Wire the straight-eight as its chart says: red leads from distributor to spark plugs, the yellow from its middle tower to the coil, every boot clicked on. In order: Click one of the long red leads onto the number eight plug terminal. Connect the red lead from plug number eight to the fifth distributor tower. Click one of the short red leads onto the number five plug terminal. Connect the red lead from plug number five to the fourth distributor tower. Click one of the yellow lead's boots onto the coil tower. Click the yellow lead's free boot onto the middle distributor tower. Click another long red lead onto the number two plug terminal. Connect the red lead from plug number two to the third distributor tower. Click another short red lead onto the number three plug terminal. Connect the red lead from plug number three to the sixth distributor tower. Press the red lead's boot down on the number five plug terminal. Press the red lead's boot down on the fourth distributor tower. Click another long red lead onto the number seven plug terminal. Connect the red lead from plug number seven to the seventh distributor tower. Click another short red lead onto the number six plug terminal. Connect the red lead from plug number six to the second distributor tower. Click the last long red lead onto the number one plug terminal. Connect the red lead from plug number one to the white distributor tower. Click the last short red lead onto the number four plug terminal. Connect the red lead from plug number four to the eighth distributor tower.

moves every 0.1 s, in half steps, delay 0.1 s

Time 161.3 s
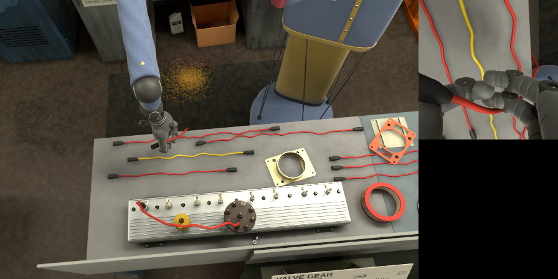C566 R453812388512599494524503597000t500497655i515503657m485502658e430686496

R498500496500528486500
R495498490498526487500
R492490479498518490500
R488484472500510494500
R486478462
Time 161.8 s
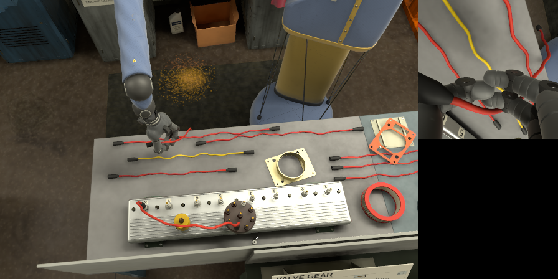C566 R452812384521597488548500588000t500497655i515503657m485502658e429689499

R483478459
R483476459
R483476459
R485476461500502500500
R485476461e521488434
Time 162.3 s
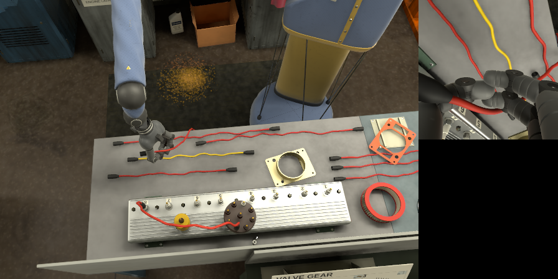C566 R448806373522597488550500587000t500497655i515503657m485502658e431686490

R485476458
R485476458
R485480466
R488484475
R494492489
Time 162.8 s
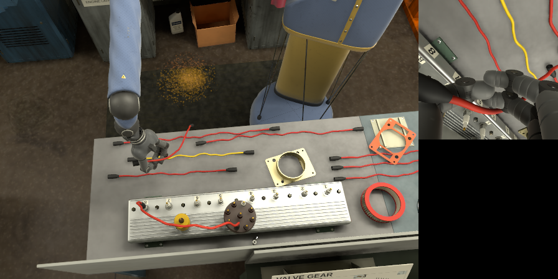C566 R444799361522597488550499586000t500497655i515503657m485502658e435683479

hold
hold
hold
R499500501500502500500
hold
